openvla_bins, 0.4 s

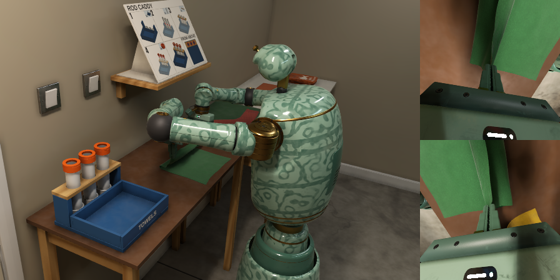R -52 -10 1768, -12 94 33, -88 -25 40, 2. L -153 62 1589, -2 86 51, 91 23 -35, 2. Base. Camera 805, 7 -91 -42

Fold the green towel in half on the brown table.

178 152 112 125 136 122 1 175 152 114 123 136 121 0 128 128 128
